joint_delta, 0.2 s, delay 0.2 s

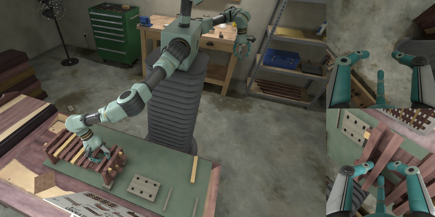R joints 147 101 57 66 -51 -107 49, -158 -670 154, 41 1 -91, -91 0 -41, 36, tips 0 -27 147, 21 13 146, -22 13 146. L joints 101 59 -81 137 -123 113 -57, 386 238 425, 26 -5 -97, -14 -99 2, 59, tips 0 37 146, 33 -19 147, -33 -19 147. Torso joints 484. Base. Camera 293 -1054 969, -25 70 -67, 93 36 3

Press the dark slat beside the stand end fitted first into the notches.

R525430507763578505237506t500498500i503501501m497502501 L500501500499500499499501t500500500i500500500m500500500 B500500500
